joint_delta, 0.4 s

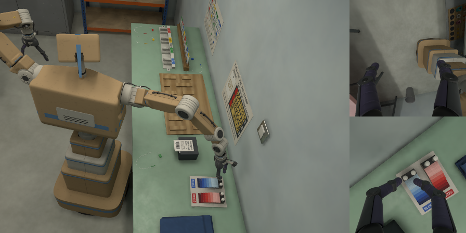R joints 36 126 -119 74 -12 24 -91, -154 -815 115, -15 -33 -93, -91 41 0, 25, tips 0 -21 146, 0 20 147. L joints -9 131 19 124 -68 35 -128, 289 413 235, 0 0 -100, 0 -100 0, 126, tips 0 75 146, 0 -74 147. Torso joints 449. Base. Camera -938 -458 1528, 62 -2 -79, 16 -98 15

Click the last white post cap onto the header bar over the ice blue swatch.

R517580426530618542328501t500500500i500500500 B500500500
